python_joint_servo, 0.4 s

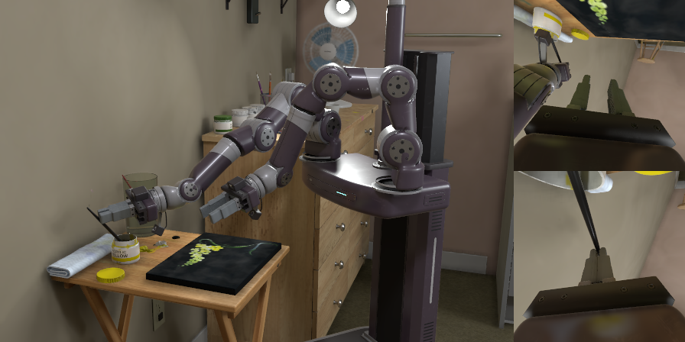R joints -15 54 59 11 25 -28 -39, 770 -48 829, 99 6 -14, -10 94 -32, 4. L joints -33 6 70 82 -131 55 167, 531 54 830, 93 14 -34, -18 98 -7, 34. Torso joints 561. Camera 1033 1349 1278, -43 -87 -24, -90 44 0
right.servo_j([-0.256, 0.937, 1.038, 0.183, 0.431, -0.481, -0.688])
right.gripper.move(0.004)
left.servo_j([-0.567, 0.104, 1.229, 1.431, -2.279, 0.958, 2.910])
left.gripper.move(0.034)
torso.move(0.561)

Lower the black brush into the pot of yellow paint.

right.servo_j([-0.257, 0.936, 1.018, 0.223, 0.419, -0.497, -0.674])
right.gripper.move(0.034)
left.servo_j([-0.567, 0.100, 1.244, 1.418, -2.278, 0.957, 2.908])
torso.move(0.562)
